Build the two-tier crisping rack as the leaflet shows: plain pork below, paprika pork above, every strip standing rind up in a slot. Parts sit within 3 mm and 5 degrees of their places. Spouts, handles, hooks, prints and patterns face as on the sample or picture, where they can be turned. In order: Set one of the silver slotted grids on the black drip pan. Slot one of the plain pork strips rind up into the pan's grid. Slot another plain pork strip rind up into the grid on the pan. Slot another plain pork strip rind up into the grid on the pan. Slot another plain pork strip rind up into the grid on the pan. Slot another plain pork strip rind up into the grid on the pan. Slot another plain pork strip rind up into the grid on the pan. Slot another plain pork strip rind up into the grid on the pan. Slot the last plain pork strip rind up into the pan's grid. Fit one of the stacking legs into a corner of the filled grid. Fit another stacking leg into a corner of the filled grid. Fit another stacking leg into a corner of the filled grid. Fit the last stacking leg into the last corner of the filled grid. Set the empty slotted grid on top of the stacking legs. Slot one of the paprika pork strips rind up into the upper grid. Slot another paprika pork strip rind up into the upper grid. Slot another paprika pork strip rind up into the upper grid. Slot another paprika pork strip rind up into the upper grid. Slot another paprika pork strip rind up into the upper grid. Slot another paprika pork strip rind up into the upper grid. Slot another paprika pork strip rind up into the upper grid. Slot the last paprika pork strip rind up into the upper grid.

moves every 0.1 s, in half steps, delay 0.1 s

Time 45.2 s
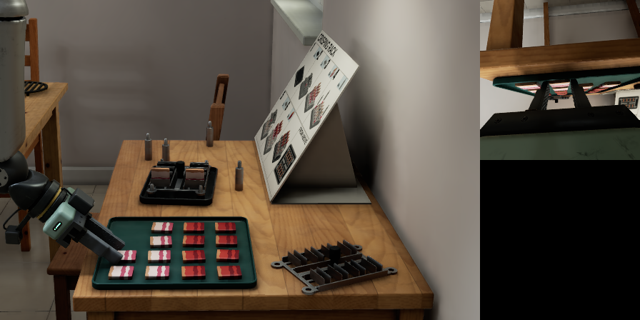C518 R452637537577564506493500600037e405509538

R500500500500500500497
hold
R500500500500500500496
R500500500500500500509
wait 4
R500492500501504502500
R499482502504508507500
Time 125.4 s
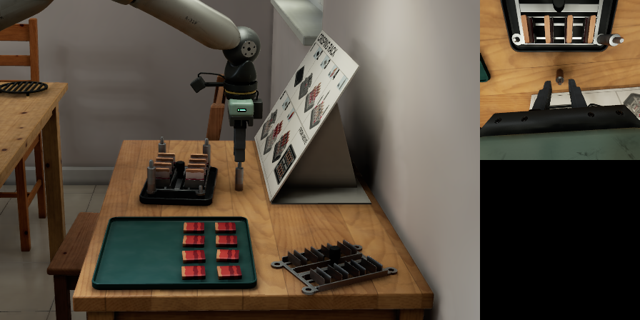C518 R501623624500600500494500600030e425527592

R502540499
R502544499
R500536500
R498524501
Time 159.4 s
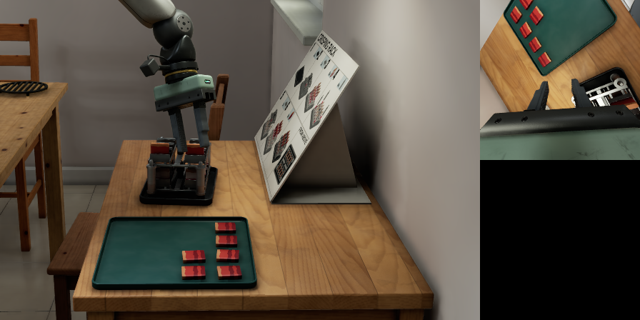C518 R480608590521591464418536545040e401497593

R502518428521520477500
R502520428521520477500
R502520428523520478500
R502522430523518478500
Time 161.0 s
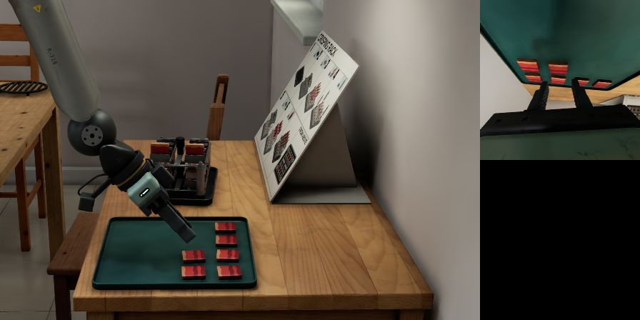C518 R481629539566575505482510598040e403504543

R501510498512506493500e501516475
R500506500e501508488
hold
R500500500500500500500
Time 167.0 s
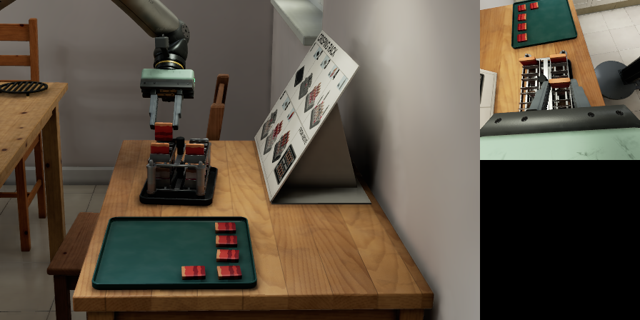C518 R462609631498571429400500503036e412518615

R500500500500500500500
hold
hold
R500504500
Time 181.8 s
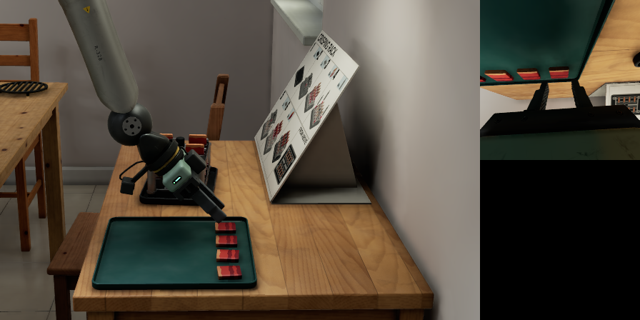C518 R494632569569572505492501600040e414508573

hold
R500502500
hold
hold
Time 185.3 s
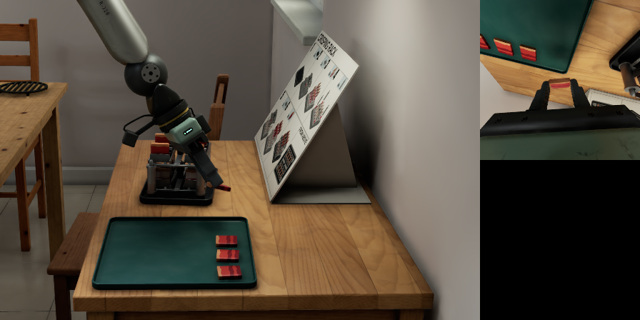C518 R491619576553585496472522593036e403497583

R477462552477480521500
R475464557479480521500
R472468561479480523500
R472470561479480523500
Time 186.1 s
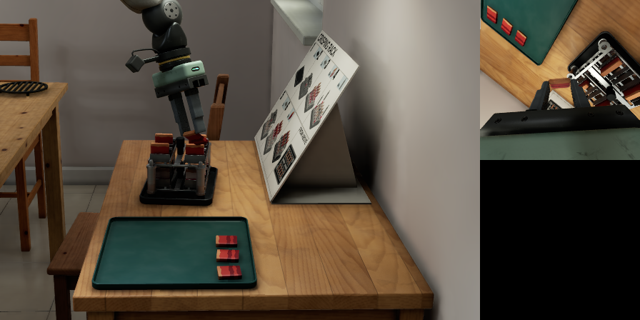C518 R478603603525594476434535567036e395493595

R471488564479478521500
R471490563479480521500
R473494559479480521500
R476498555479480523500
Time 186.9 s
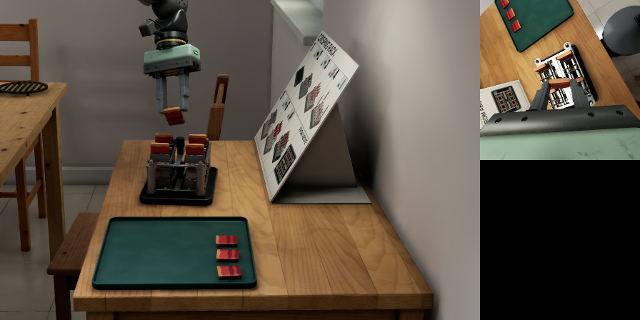C518 R466600630506587452408523531036e400503612

R486522533477480522500
R488524528477480521500
R493526517480482519500
R493526510482486518500
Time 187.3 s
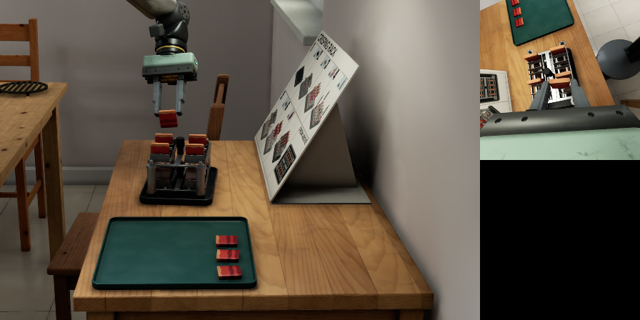C518 R463604637501578438401511513036e404513622

R496522505488490513500
R499516504491492510500
R500508500
R500504500
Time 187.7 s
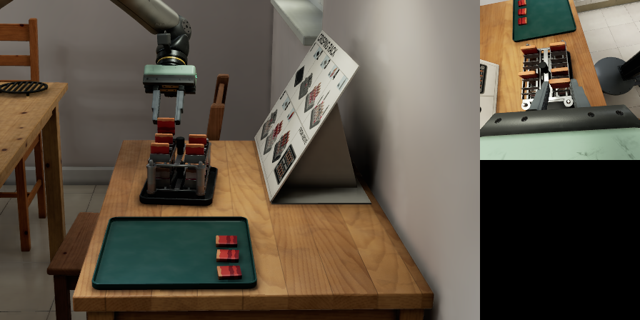C518 R462609639498571430400500503036e407521627

hold
hold
R502504501
R500510500
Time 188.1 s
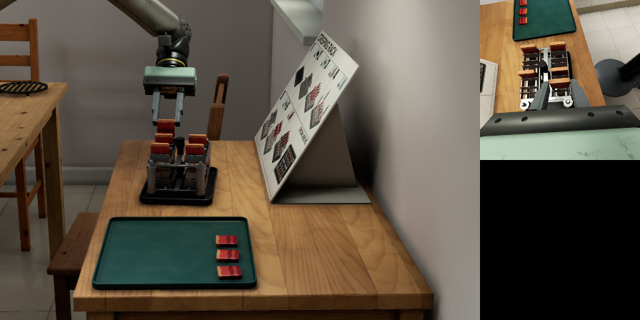C518 R462609639498571429400500503036e407522627

R500516500498500499500
R500520500
R500518500
R500514500500500500510
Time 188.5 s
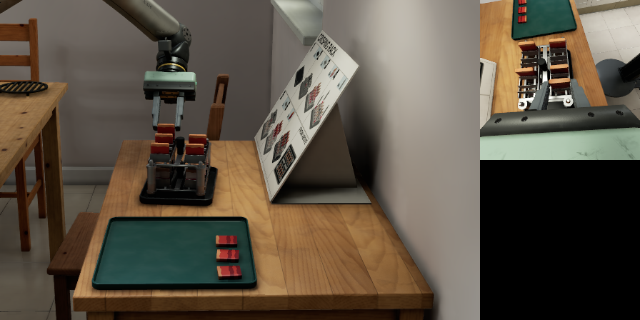C518 R462612639498570429400500503036e407524628

R500508500500500500504
hold
hold
hold
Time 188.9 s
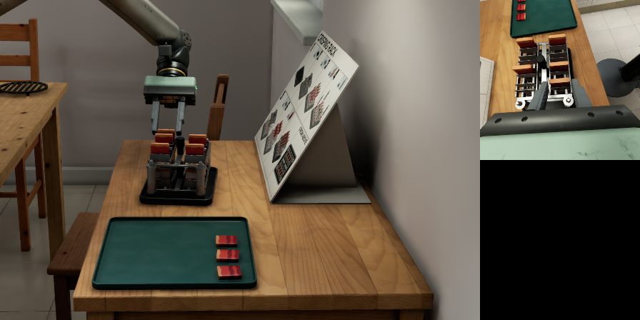C518 R462614639498570429400500503040e408525628

hold
R500480500
R501460498502502499500
R502460494514508494500
R503472488524512488500
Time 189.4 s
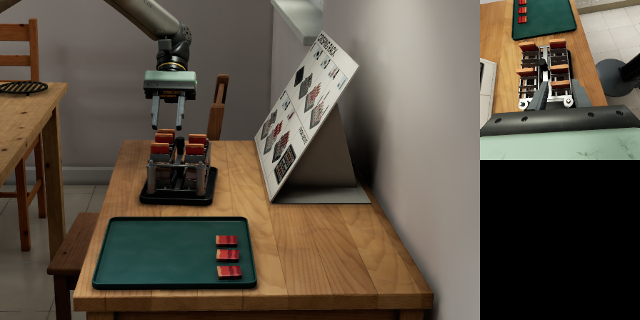C518 R462610639498571429400501503040e407522627

R507480477530516484500
R511486464530518484500
R515490450529518486500
R519496441530518484500
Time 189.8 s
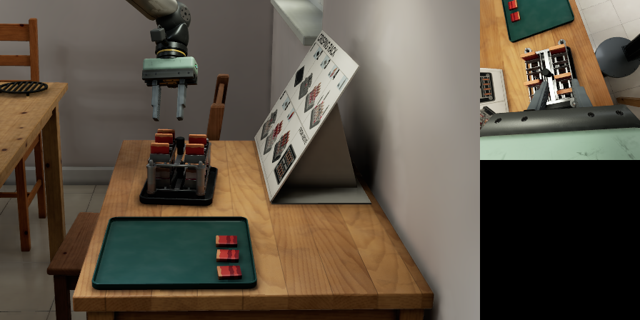C518 R464605634500584445402510516040e404510616

R523500429528520483500
R523504419526522483500
R528508410524522482500
R530510405524522482500
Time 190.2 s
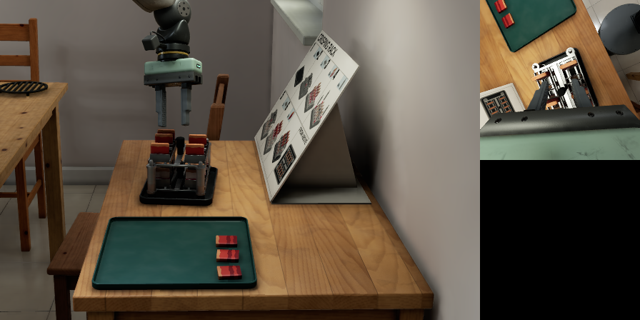C518 R468605618504593464407517534040e401499602

R530514403522524481500
R529516400520524481500
R529518400518522482500
R531520401518522482500
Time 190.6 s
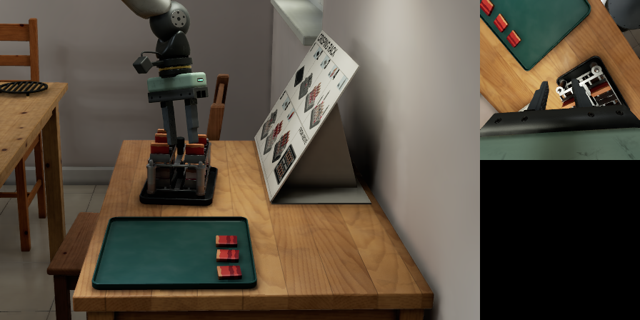C518 R475608596513597479418523553040e399495589

R531524401516522480500
R530524398516522480500
R531524401516522480500
R531526399517524478500
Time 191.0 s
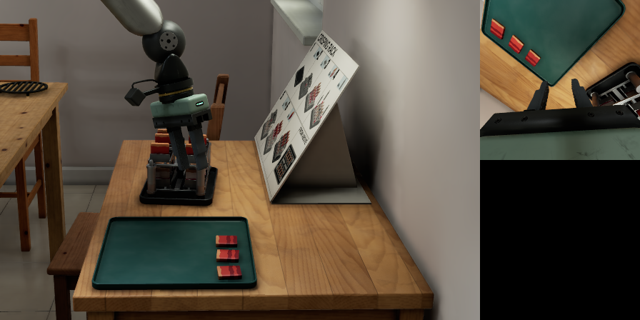C518 R481613574525596488432526569040e401495577

R531528401517524478500
R528528402519522478500
R527530406519522476500
R528530410521522477500
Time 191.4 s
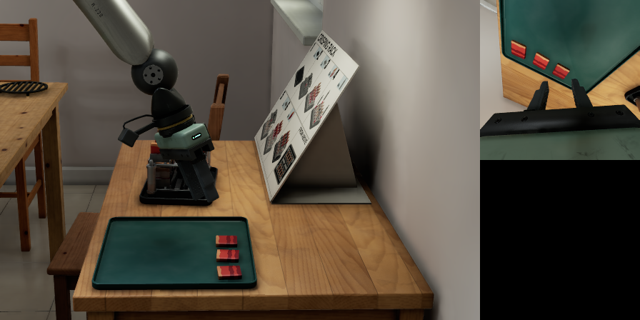C518 R488619552539592495451525583040e404499560

R525530420521522477500
R521530427523520478500
R519526441523520478500
R515524448523520478500
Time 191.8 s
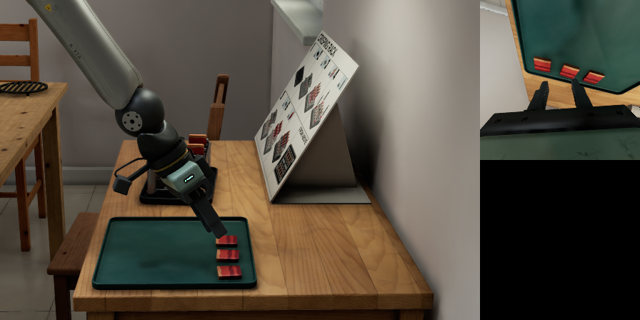C518 R493625535552585501467519593040e403508536

R512522466523518479500
R507518477522516483500
R503514488517512486500
R501508496511508491500
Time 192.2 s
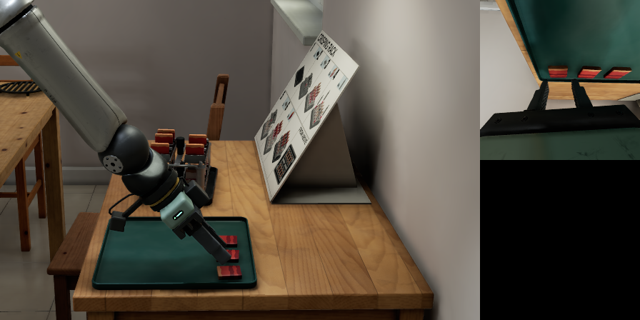C518 R496631525566575506484506598040e397520516

R500504500506504495500
R500502500
hold
hold
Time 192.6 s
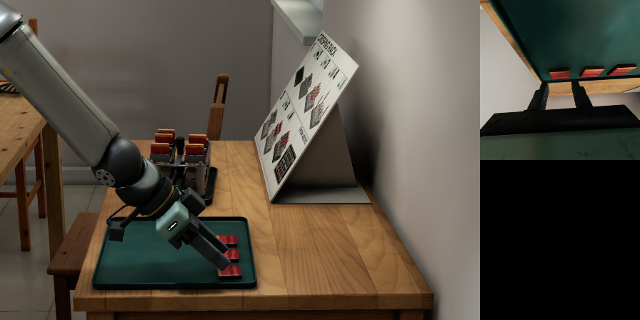C518 R496632524570571507489500599040e395523512

R501510502
R501520502
R500522500
R498516499
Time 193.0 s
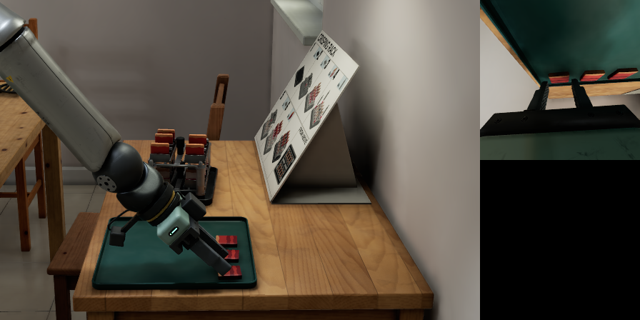C518 R496634524570571508489500599040e396525511

R500510500
R500508500
hold
hold
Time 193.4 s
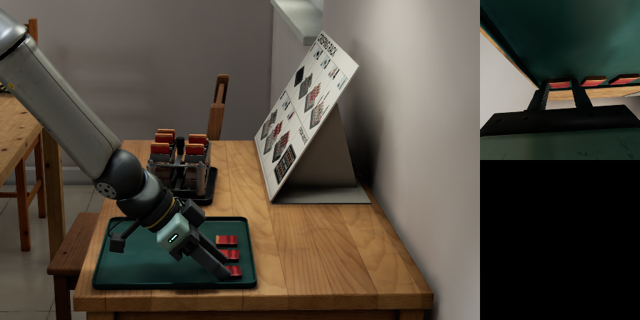C518 R496637524570571508489500599040e397527511

R500500500500500500497
R500500500500500500496
hold
R500500500500500500497
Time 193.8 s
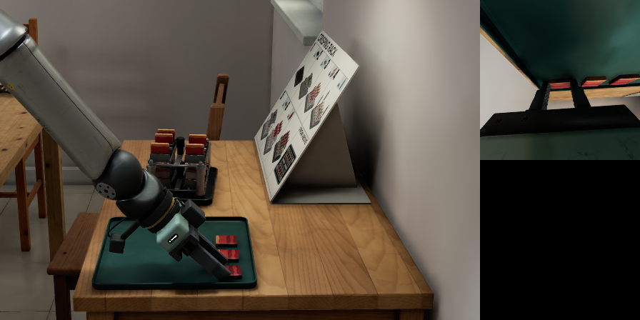C518 R496637524570571508489500599037e397527511

hold
hold
R500500500500500500496
R500500500500500500509
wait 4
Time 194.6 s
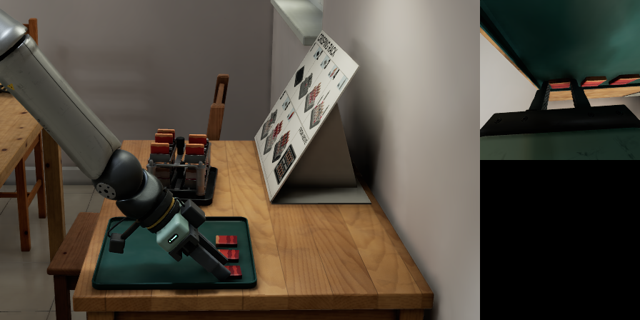C518 R496637524570571508489500599036e397527510

R500488500497496503500
R499478502495492509500
R499470512490486514500
R498466522486482519500
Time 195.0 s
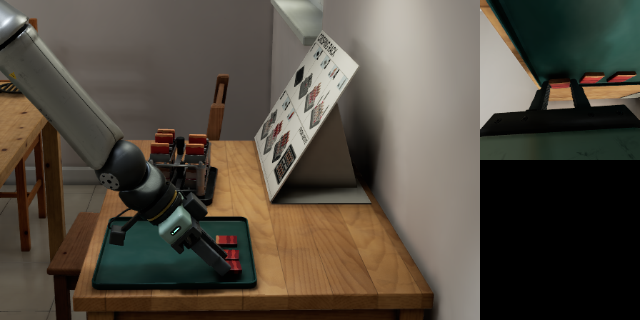C518 R496634525567574509485502599036e397524512

R495462532483478524500
R493460544483478524500
R492460556483478524500
R489460566483476524500
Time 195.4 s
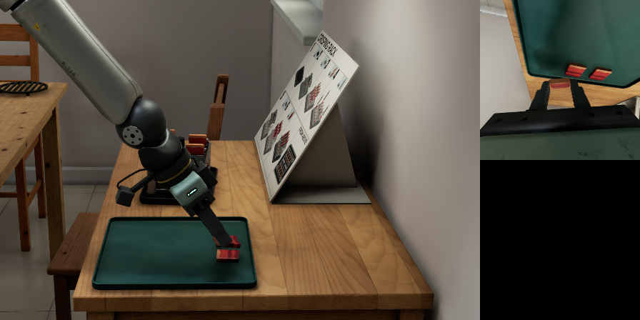C518 R495627531554584509470510595036e401513527

R488460576483476524500
R487462582483476522500
R486464590483476522500
R485464594483476522500
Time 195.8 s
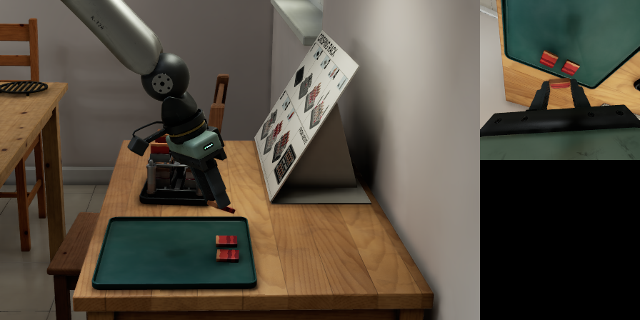C518 R493618548536593505451514586036e403503545

R486466598482476520500
R484468597482476520500
R486470600482476520500
R486474600482478518500
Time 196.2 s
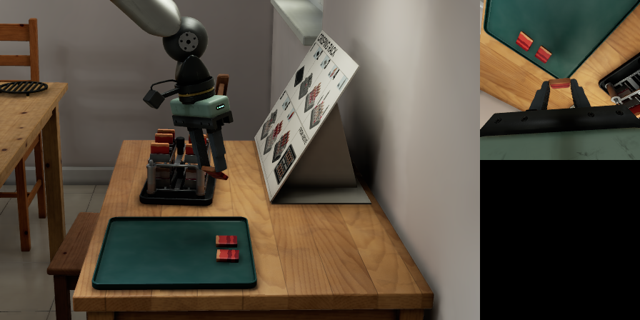C518 R489610569521598498433516573036e405499562

R486478600482478518500
R486478600480476517500
R486482600481476515500
R486484600479478515500
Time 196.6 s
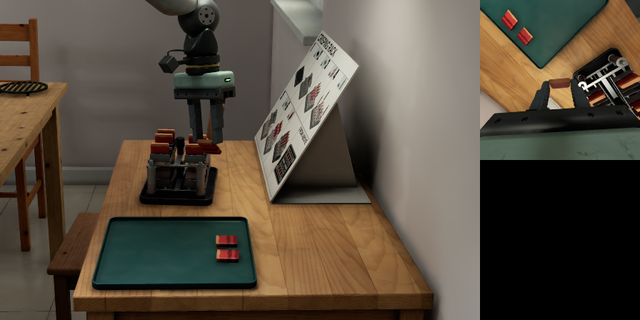C518 R486605592509599486419515557036e407500576

R484486597477478516500
R485490596477476516500
R486496590475476516500
R489500582473478513500
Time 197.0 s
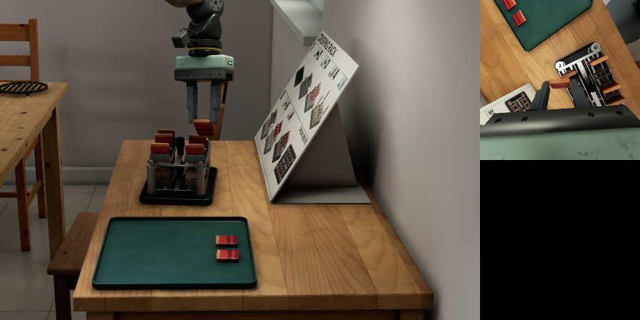C518 R483601616500595468408512537036e411506592

R489506574473478513500
R489510566473478513500
R493516554471480513500
R493520544471482513500
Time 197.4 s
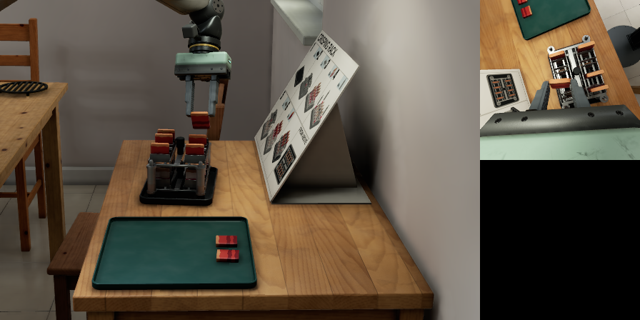C518 R481602632497586449402508518036e415518609

R495524532474482511500
R498524520476484510500
R500520508481490507500
R499516502486494504500
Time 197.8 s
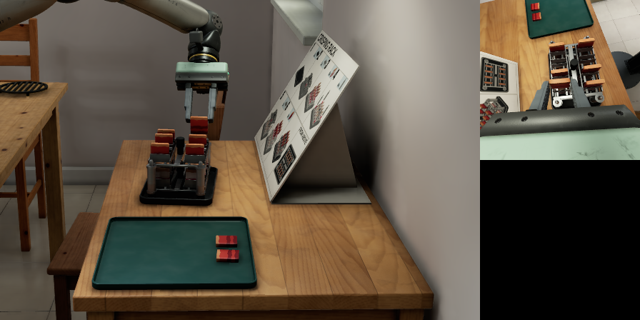C518 R480607638498574433400502505036e417532621

R500508500493496502500
hold
hold
R500506500
R500512500
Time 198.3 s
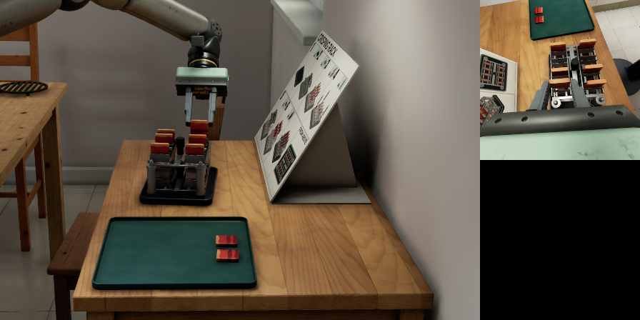C518 R480609638498571429400500503036e417536624

R501516498
R500518500
R500518500
R500514500500500500510
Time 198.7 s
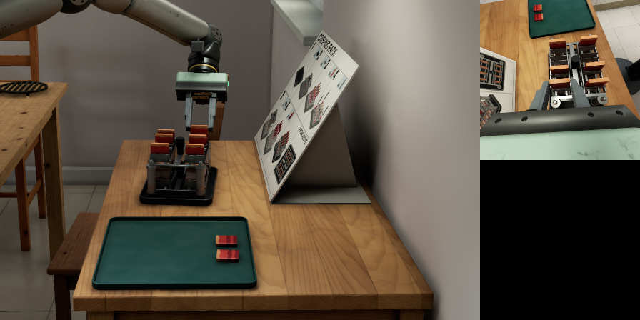C518 R480612638498571429400500503036e417538625

R500508500500500500504
hold
hold
hold
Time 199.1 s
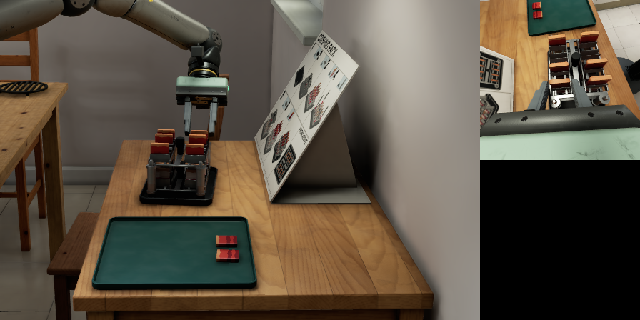C518 R480614638498571429400500503040e418539625

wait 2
R500480500
R500462500502502499500
R501462498510508493500e500466477
R502472492517514486500
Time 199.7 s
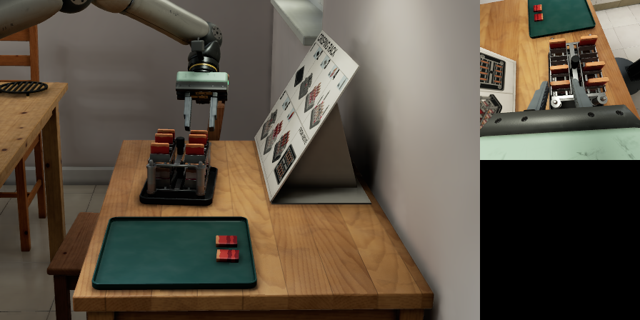C518 R480610638498571430400501504040e417536624

R503478482522518483500
R502482478524518482500
R506488471526520481500
R507492462526520483500
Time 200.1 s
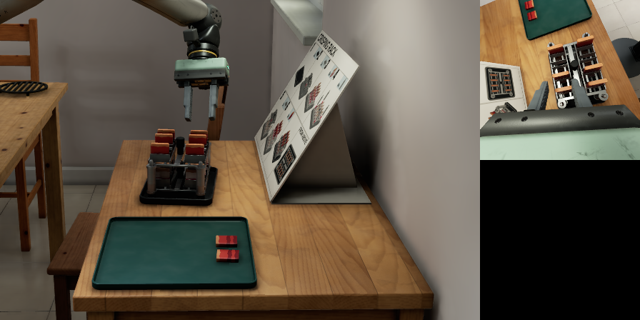C518 R480605635500581442402512517040e416524615

R507496454524520482500
R508498450524520482500
R512500445524520482500
R512504439522522481500
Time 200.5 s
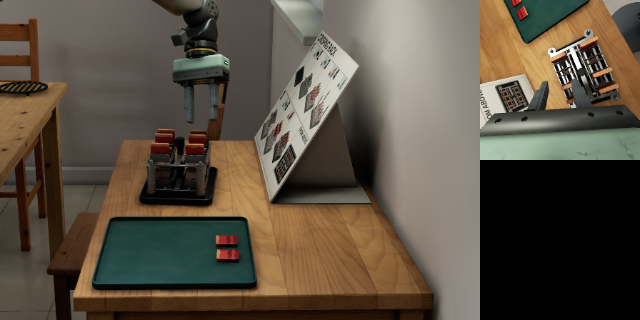C518 R482604625504591458408521535040e413512603

R511508434522522481500
R511512434522520481500
R514514431523520479500
R514516429523522479500
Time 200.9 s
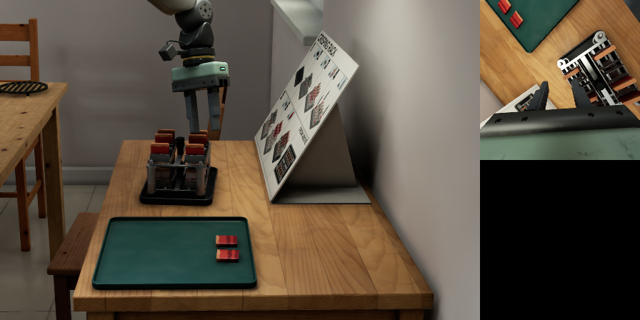C518 R484605613511595471418525551040e408503591

R514518425522522481500
R514520425520522481500
R514522425521522479500
R513524427521520479500
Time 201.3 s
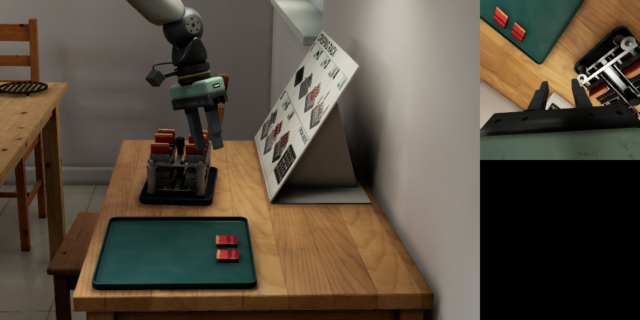C518 R487610595524596485434527570040e405498581

R513524427521520479500
R512526431519522478500
R511526432519522478500
R512528437519520478500
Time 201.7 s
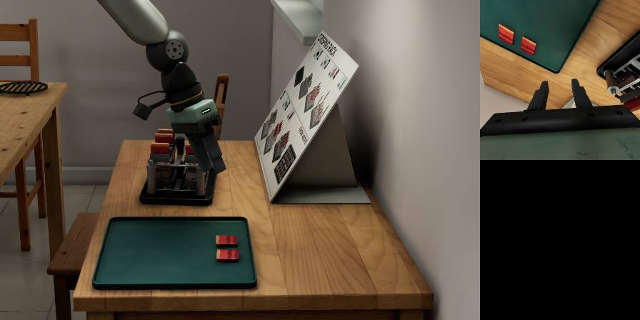C518 R490615578538592495451525584040e404497572

R512530439519522478500
R510528445519522476500
R510528451519520476500
R509528455519520476500
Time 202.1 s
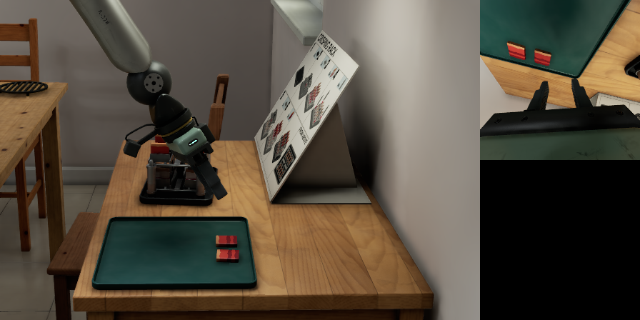C518 R492622565553585500470518594040e406500566

R507528462517520476500
R506528471517520476500
R504526478517518478500
R504522487516516482500
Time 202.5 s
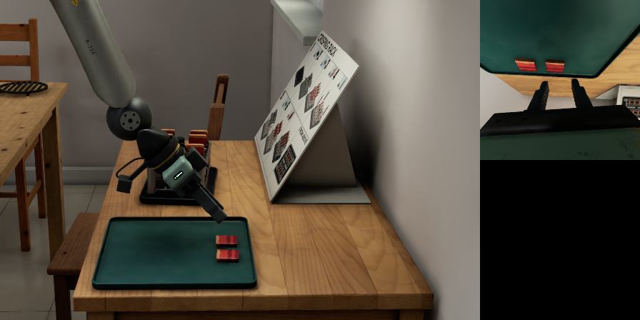C518 R494627557566575502485510598040e411506561

R502516494510512486500
R501510498507508490500
hold
hold
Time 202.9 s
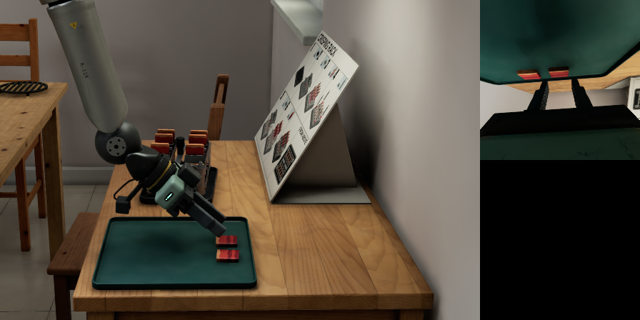C518 R494632554576565501498500600040e415510559

hold
hold
hold
R500512500
R500520500
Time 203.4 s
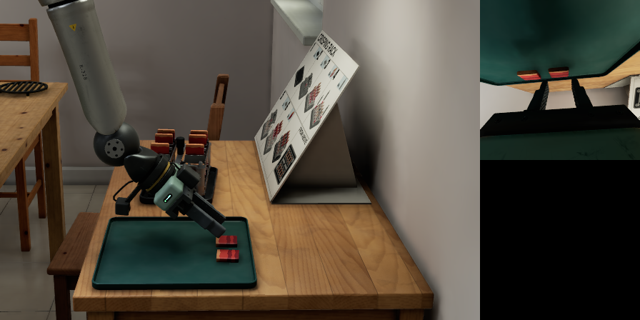C518 R494632554576565501498500600040e415511559

R502520501
R502516501
R500512500
R501508498
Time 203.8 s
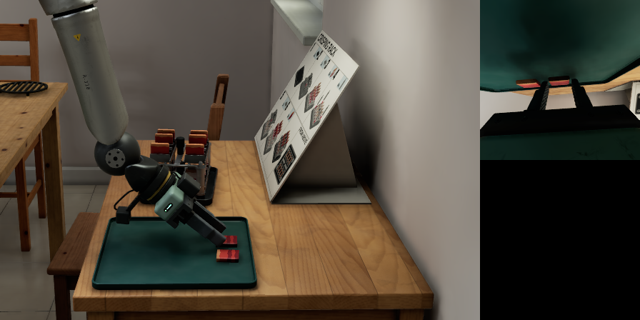C518 R495636555576565501498500600040e417514558

hold
hold
R500500500501500498497
hold
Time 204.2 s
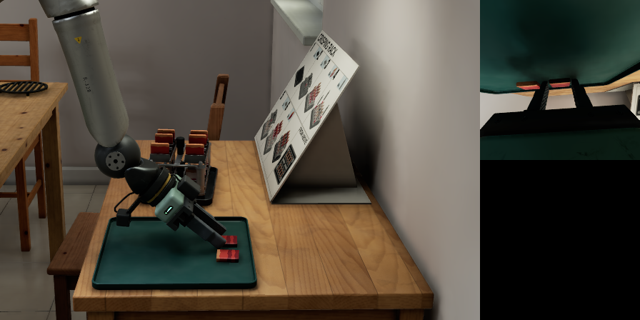C518 R495637554576564501498500600040e418515558

R499500502500500500497
hold
R500500500
hold
hold
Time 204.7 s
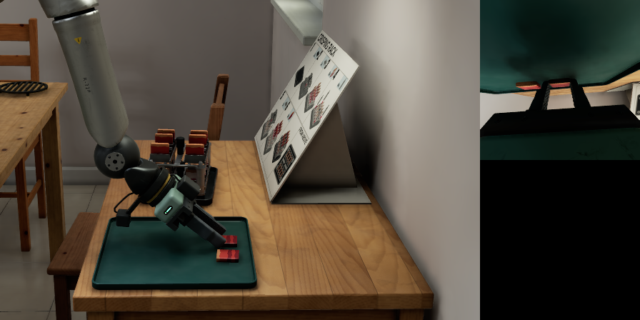C518 R495637554577564502498500600036e418515558

R500500500500500500496
R500500500500500500509
R500498500
R500488500503502503500
R499478502508508507500
R498470506514514510500
